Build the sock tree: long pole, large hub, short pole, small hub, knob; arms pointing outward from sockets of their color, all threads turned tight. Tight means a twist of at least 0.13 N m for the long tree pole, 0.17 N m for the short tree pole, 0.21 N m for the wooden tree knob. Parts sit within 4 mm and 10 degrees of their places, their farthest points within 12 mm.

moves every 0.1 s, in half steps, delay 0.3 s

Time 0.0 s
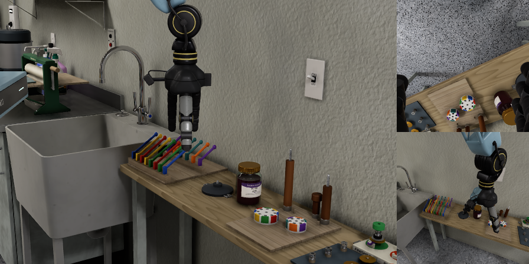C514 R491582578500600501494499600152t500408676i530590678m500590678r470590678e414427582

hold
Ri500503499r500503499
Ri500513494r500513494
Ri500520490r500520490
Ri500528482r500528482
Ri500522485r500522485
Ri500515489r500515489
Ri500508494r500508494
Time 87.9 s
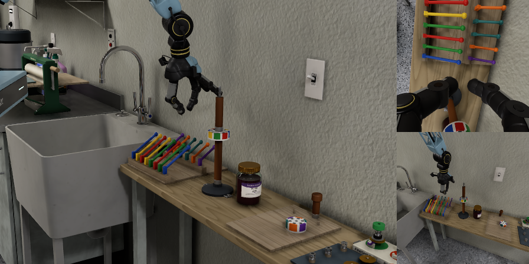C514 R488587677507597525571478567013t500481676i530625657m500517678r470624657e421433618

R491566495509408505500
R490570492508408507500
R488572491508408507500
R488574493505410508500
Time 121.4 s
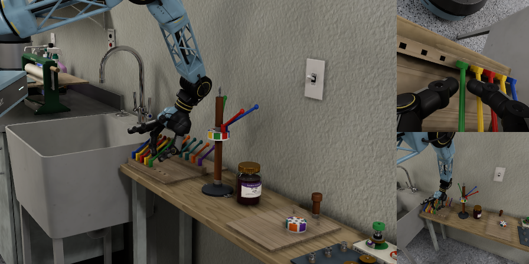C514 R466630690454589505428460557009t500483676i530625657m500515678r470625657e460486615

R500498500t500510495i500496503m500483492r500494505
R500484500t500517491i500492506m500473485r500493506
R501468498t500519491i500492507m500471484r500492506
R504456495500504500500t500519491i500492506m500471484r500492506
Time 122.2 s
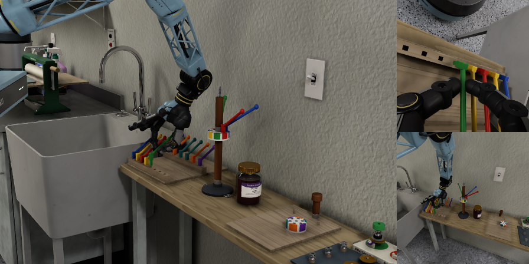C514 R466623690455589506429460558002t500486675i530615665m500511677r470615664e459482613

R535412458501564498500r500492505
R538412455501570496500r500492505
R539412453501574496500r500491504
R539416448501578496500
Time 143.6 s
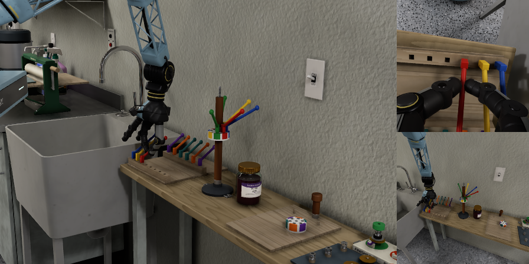C514 R457630701487599497438494578002t500486675i530617664m500511677r470618663e440465644

R501498498
R501482498i500494503m500470484
R501464498500504500500
R497446501500520500500t500517492i500495503m500473486r500505497
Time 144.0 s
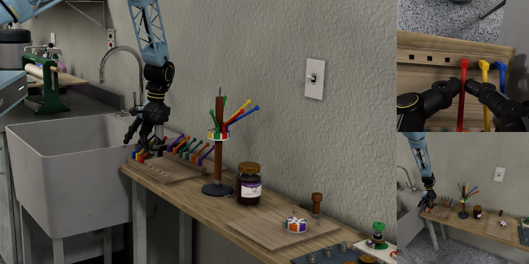C514 R457630701487599497438494578002t500486675i530607671m500511677r470603673e440465644

R496436500500540500500t500511495i500494503m500481491r500504497
R495426496501566498500t500509496m500485493
R500420489501588498500t500511496i500497501m500481492r500503498
R504424482501598498500t500514494i500498501m500478490
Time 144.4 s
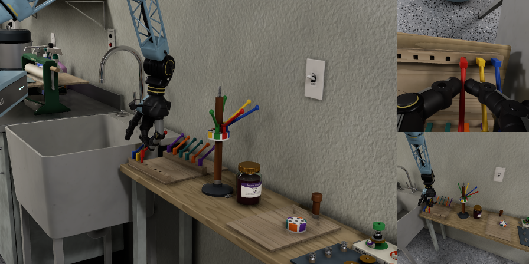C514 R457623701487599498443494582002t500486675i530601674m500511677r470603674e438460642

R510432478501600498500t500516493i500498501m500475488
R515438476499600497500t500518492m500473486
R519442473498600499500t500520491m500470484
R521448474498598499500i500499500
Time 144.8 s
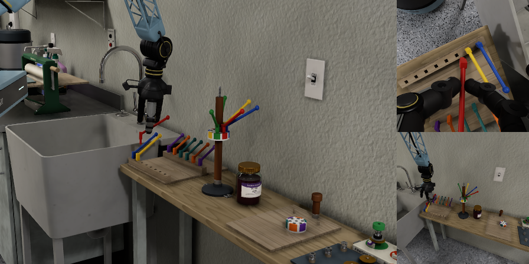C514 R457607699490599506499494600002t500486675i530596676m500511678r470603673e426445638

R523452472498598499500t500519491
R524456470496598499500e434470529
R526458471496598499500
R528462472496598499500
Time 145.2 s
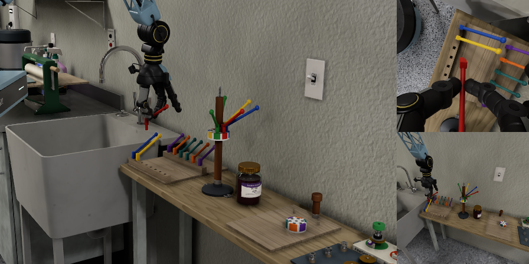C514 R461595694497599510568494573002t500486675i530595677m500511678r470604673e413434638

R530464471496596499500
R533468470496596499500
R536470471496598500500
R540472468497598501500
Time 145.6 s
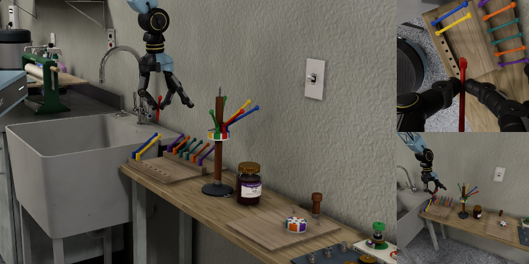C514 R466586687504600508600495508002t500486675i530594677m500511678r470605673e400428644

R542474467497598501500
R542478467497600501500
R546482468497600501500
R551488468497598501500
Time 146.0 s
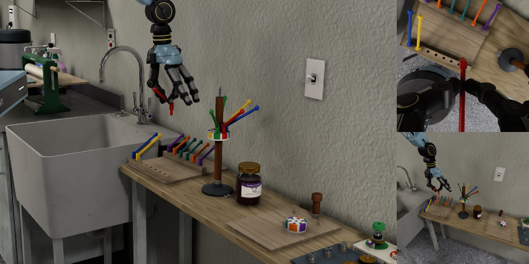C514 R474579681507600502580496440002t500486675i530594677m500511678r470605673e393428651

R555492467499598502500
R561500467499600502500
R565508469500600500500
R568520472502596501500
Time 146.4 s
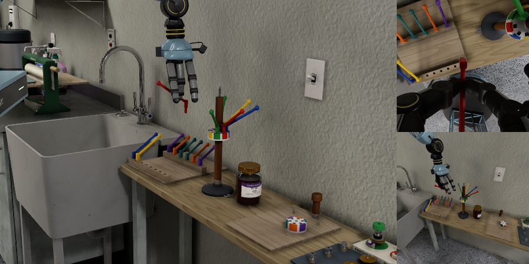C514 R484575674503600496517496402002t500486675i530594676m500511678r470605672e393434659

R565528475502588501500
R554528482502568501500
R537522488501544498500
R517512494501522498500
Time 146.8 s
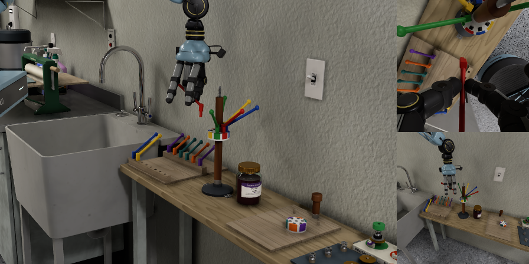C514 R497576667498600496446496416002t500486675i530594676m500511678r470605672e402445668

hold
Rt500517492m500472485
Rt500512495i500498501m500480490
R501498498t500508497m500486494
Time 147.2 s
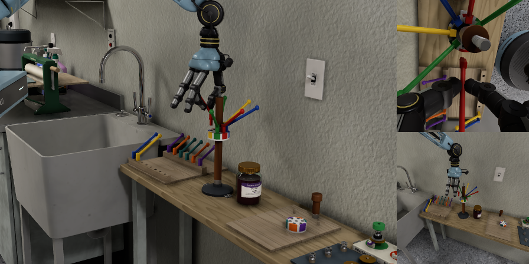C514 R506581665496600498419495441002t500486675i530594676m500511678r470605672e409454671

R506500489500502500500i500499500
R509502482502504501500i500501500
R512502479503504503500
R512502479505504504500
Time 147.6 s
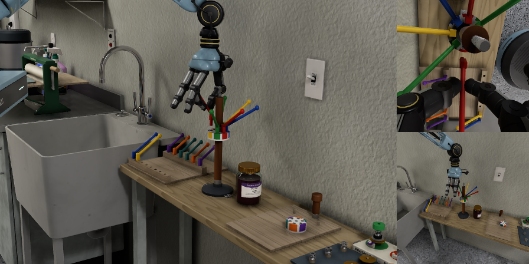C514 R506581665496600498419496441002t500486676i530593677m500511678r470605672e409454671

R508504484
R506506489
R501510496
R500512500
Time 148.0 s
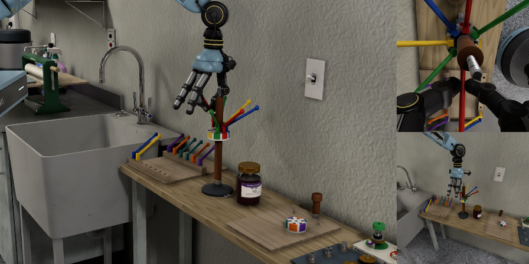C514 R508581661494600500418495443003t500486676i530594677m500512678r470605672e413454668

R500514500
R501514498t500509496i500500499m500484492r500503498
R501512498t500511495m500481491
R501508498t500513494m500478489
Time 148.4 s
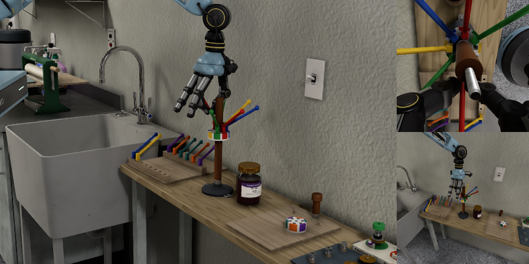C514 R509583660494600501418496443003t500486676i530594677m500512678r470605672e414455668

Rt500515493m500475487
Rt500517492m500472485
R501506496t500521490i500501500m500466481
R502514494501500503500t500525487m500461476
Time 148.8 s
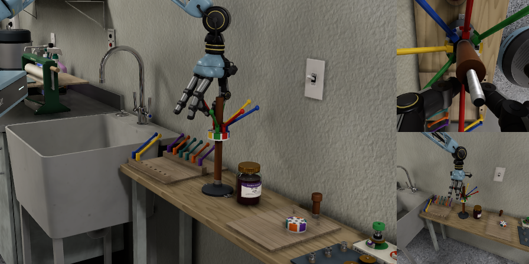C514 R509585660494600501418496443002t500486675i530594676m500511677r470605672e415456668

R504522495505500504500
R504522495509500505500
R502516494509502505500i500499500m500460475e521510491
Re512508496
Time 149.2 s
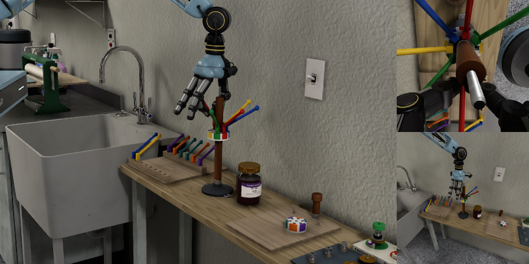C514 R509585660494600501418496443001t500487675i530595676m500511677r470605672e416456668

R501510496501500503500
hold
hold
R502510494
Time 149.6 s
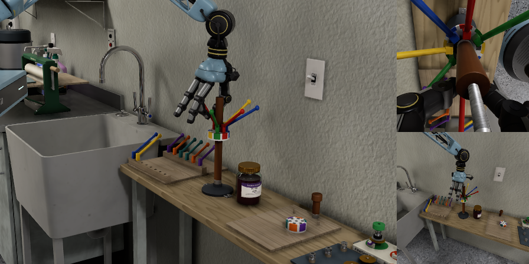C514 R509587660491599506418496444001t500487675i530594676m500511677r470605672e419457666

R502512494
R502514494
R500516494
hold
R502514494t500525487m500461477
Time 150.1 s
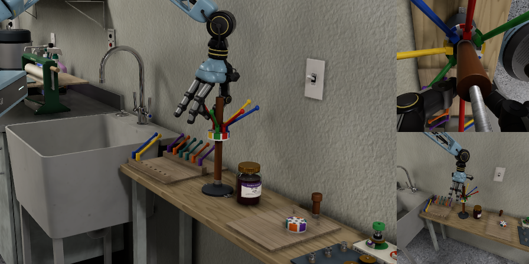C514 R509588660490599506418495443001t500487675i530594676m500511677r470605672e419458665

hold
hold
R502510494496500499500t500513494m500479490r500501499
R502510494493500495500t500499500m500499500r500501500
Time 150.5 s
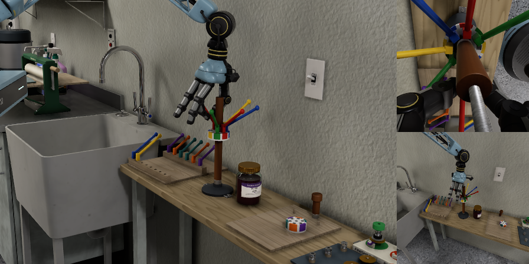C514 R509588660490599506418496443001t500487675i530594676m500511677r470605672e419458665

R501508496493500495500m500500501
R502508494495500496500t500499500m500500499r500502499
R502506494494500498500t500499500m500500499
R499498497494500498500t500499500i500502499m500500499
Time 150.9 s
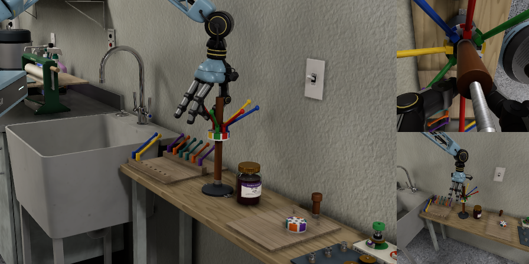C514 R509588660492600504418496443003t500486675i530594676m500513677r470604673e418458667

R500482500t500498500m500501500r500501500
R500466500500498500500t500498500m500501500
R495456502500482500500
R482454508496462500500i500513493m500501500r500508494
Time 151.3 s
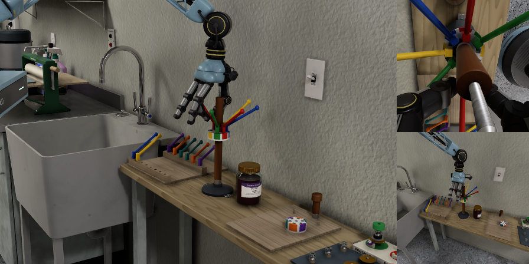C514 R509588660494600500418495444007t500484675i530595676m500514677r470606672e416458669

R468446516493438502500t500498501i500517491m500502501r500507495
R456442522491418501500i500521488r500514490
R448450525492408499500i500514491
R441464531492406499500i500512491r500509493
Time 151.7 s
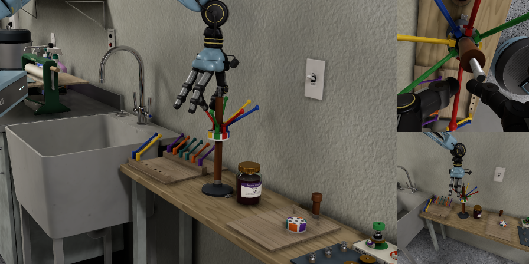C514 R507579661494600497430494429009t500483675i530601673m500515677r470607671e412453667

R442482536490404498500i500507494r500505496
R445496539491404496500i500506495r500505496
R449510541493404495500
R454518538496406494500r500505496
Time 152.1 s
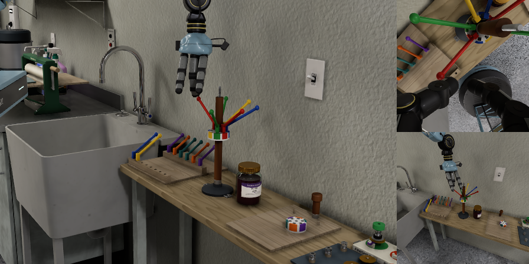C514 R495570666501599489491489401012t500482676i530621661m500516678r470616664e400440664

R456524537496406492500r500505495
R460528534498404493500
R464532533500406494500r500504496
R470534529503410493500
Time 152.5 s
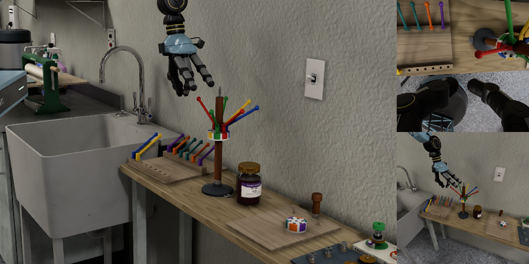C514 R485572675514599490558484420012t500482676i530625657m500516678r470621660e390432659

R474530524505422493500
R480524518504436495500
R484524515503442497500
R485526516505444498500r500505496e543502454
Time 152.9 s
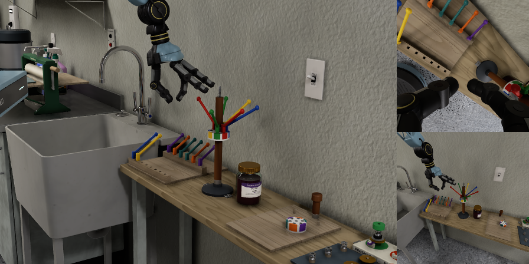C514 R478579682523597502595478476012t500481676i530625657m500516678r470621660e391427650

R486524514506446500500e544504457
R486522514504446500500e546508457
R487524512504446500500r500501499e551512455
R487528512506446500500e555516455
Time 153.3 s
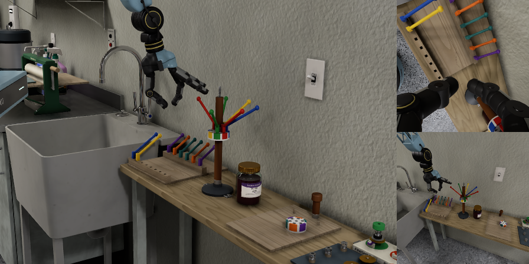C514 R474584686522596515595475518012t500481676i530625657m500516678r470623659e398426640

R489528513506448500500e560520454
R491526514506448500500e563524451
R488528515507444503500e570532443
R488532515507440503500
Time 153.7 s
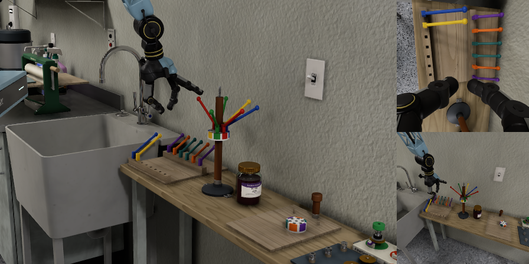C514 R471589690515595525579473554012t500481676i530625657m500516678r470625657e408428632

R490534515507438503500
R486538520507428503500
R482548525509416505500
R481556527508408507500
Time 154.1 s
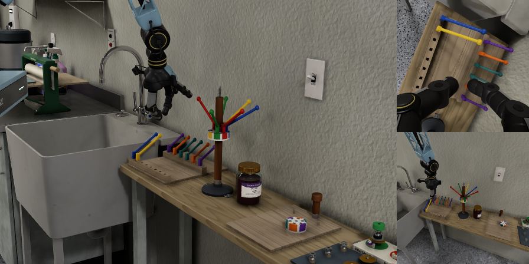C514 R468595694502594533549470582012t500481676i530625657m500516678r470625657e421434623

R481562527507404509500
R478566530505404508500
R475570531504406508500e562610547
R475564527502420507500e543596557
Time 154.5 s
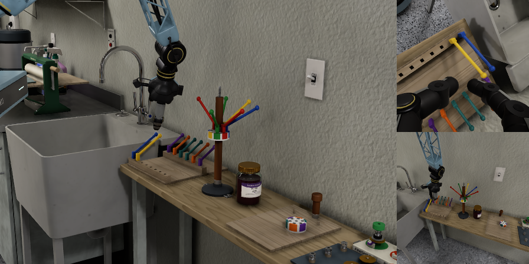C514 R463605699478592532492466594012t500481676i530625657m500516678r470625657e439450615

R479554522500438506500e527576553
R484538513500458504500e515554540
R488526508501474503500
R494514504500486500500
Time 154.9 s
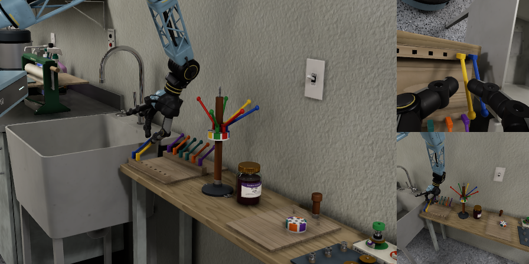C514 R458619705457590513439461569012t500481676i530625657m500517678r470625657e452472622

hold
hold
hold
R492510504
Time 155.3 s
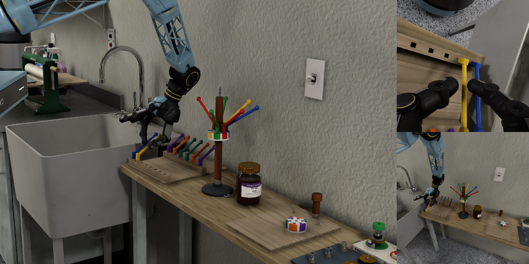C514 R456624707454589505428460557012t500481676i530625657m500516678r470625657e455481628

R485522505
R483528506
R488526504
R493516502
hold
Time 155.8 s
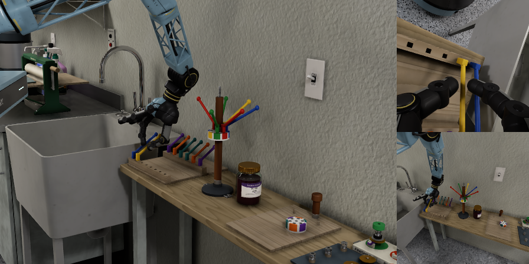C514 R454626707454589505428460557012t500481676i530625657m500517678r470625657e455482629

hold
hold
hold
R498502499502498501500t500503500m500496500
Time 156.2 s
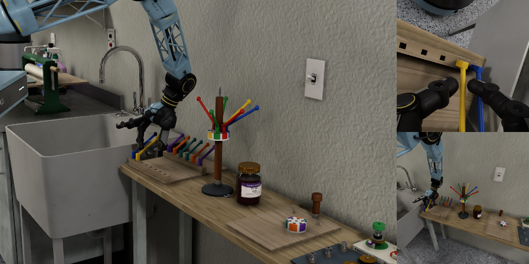C514 R453630708454589505428460557012t500481676i530625657m500516678r470625657e455485631

R497502497t500505500m500495500
Rm500495500
Rt500505500m500495500
Rt500504498m500493497r500499501
R500498500t500511495i500496503m500481491r500495504
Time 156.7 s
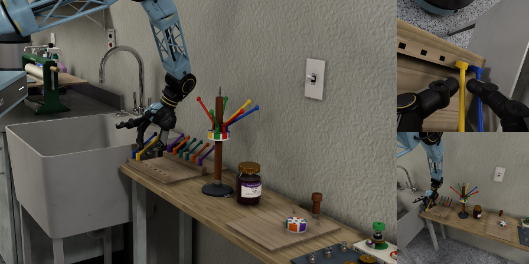C514 R452630708454589505428459556008t500483676i530625657m500514678r470625657e456485630

R500484500t500518491i500492506m500471484r500493506
R500466500t500520490i500492507m500470483r500493506
R502456494500506500500i500492506m500469483r500492506
R505452487500516500500i500492506r500492506
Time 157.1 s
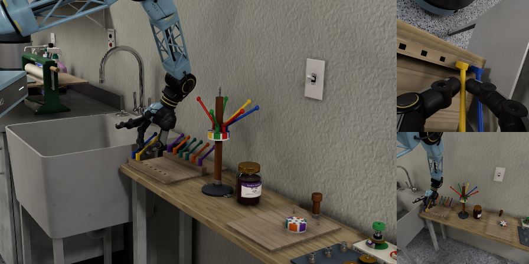C514 R452630708454589505428459556003t500485676i530624658m500512678r470624658e456485630

R511438472502534501500i500492506r500492506
R514424458503554499500i500492505r500492505
R518418445503572499500i500492505r500492505
R520416441503582499500r500493505
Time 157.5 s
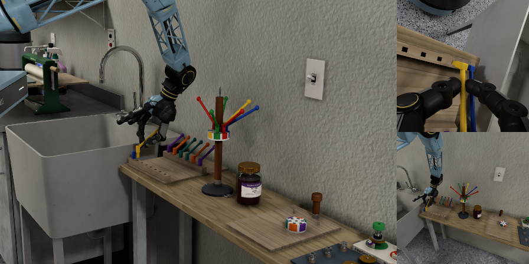C514 R453622706455589508431460560002t500487675i530614666m500511678r470614665e454478626

R520420441503586499500i500494503r500492504
R520426441501588498500i500494503r500495503
R520432441501588498500r500500499
R522436442500588496500i500495502r500498501
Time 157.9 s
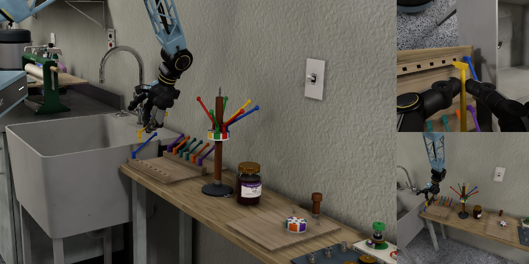C514 R457605697466589529467460585002t500487675i530605672m500511678r470606671e446457608

R524440443500588496500
R524444443499588497500i500496502r500495502
R524452447499580497500
R519464460499560497500
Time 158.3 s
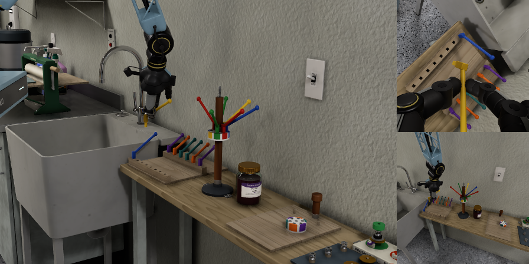C514 R462590684493590543526460588002t500487675i530599674m500511678r470602673e428436596

R517474472496544499500r500497501
R515480476496538500500
R513480477496538499500
R514482475498536499500e456480543
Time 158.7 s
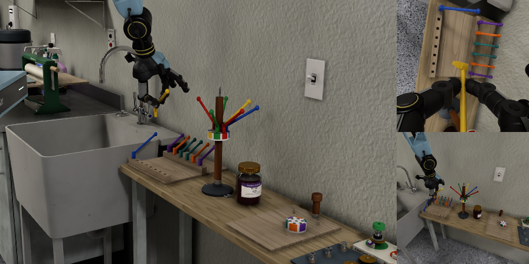C514 R467580673520590539570459559002t500487675i530595676m500511678r470597675e409423598

R514486480498530499500e464486538
R513490481498526499500e470490540
R513490483496524499500e469492544
R511490483496524499500e469494544
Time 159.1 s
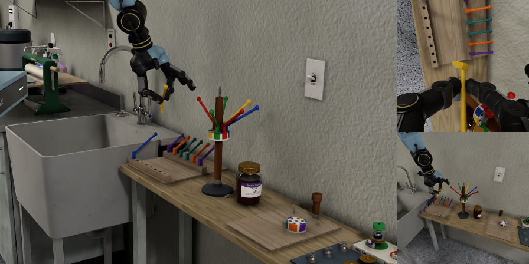C514 R471576667530590531584460537002t500487675i530595676m500511678r470595676e399418608

R513492481498524499500e470496546
R513492481498526499500e470498546
R513490483498526499500
R514490480498526499500
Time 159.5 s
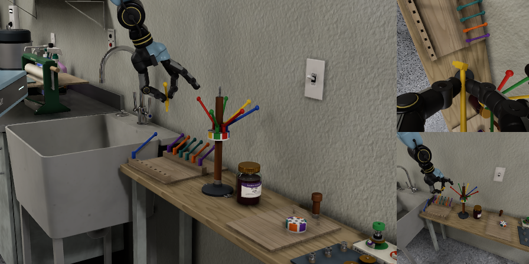C514 R474574663535591524589460521002t500487675i530595676m500511678r470594676e393416615

R519494477498528499500
R522496476496528499500e482508553
R524496477496530500500e483508551
R522494476497530501500
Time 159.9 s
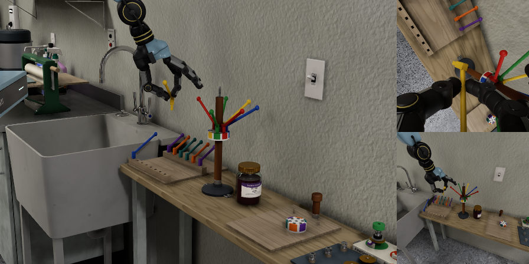C514 R477572659539591516592460503002t500487675i530595676m500511678r470594676e387415623

R522496476498530499500
R530500471496536499500e494520562
R550512459496550500500e510538587
R566524454496558500500e528558602
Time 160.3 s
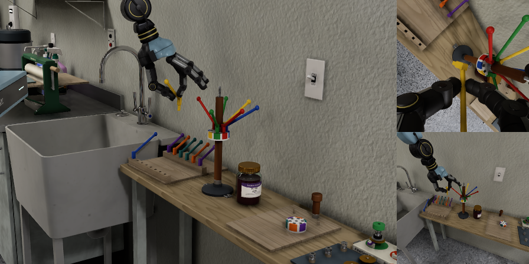C514 R481571653541591506590461483002t500487675i530595676m500511678r470594676e384417633

R571540465498548499500e545566590
R562546476498532499500e555562565
R545540487
R527528497
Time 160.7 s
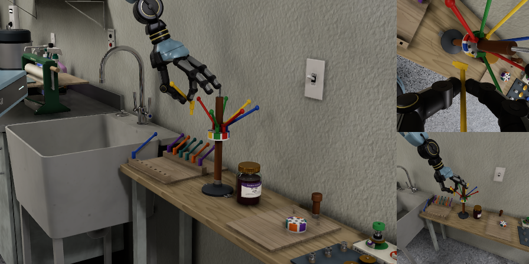C514 R491573645539591491580461454002t500487675i530595676m500511678r470594676e386424649

R510514502
hold
hold
R500500500
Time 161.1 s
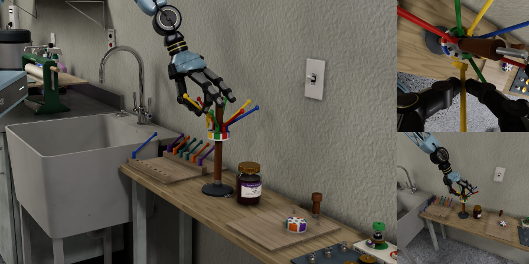C514 R501581642537591484572461443002t500487675i530595676m500511678r470594676e396434657

R506504502499504497500
R511508506497508497500
R512508509
R509506505
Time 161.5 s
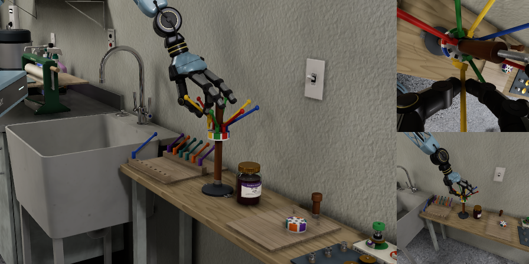C514 R502581642538591484572460443002t500487675i530595676m500511678r470594676e397434657

R503510499501500498500
R500512500
R500514500
R501514498
